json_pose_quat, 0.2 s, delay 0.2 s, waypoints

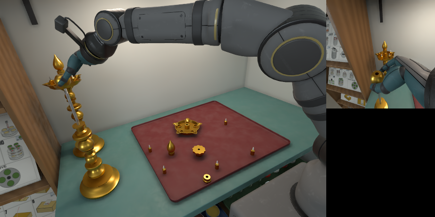R 499 476 1252, 9 75 -65, 99 -11 0, 20, tips 13 15 104, 13 59 105, 6 37 53. Base. Camera -24 417 1378, 82 -33 -47, -42 -90 -10
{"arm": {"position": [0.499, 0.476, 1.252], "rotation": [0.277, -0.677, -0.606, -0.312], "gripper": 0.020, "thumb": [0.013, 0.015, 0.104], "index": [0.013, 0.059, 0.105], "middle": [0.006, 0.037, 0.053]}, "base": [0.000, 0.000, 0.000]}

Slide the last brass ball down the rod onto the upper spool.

{"arm": {"position": [0.498, 0.479, 1.250], "rotation": [0.278, -0.676, -0.606, -0.313], "gripper": 0.006, "thumb": [0.013, 0.026, 0.103], "index": [0.015, 0.048, 0.102], "middle": [0.006, 0.038, 0.053]}, "base": [0.001, 0.000, 0.000]}
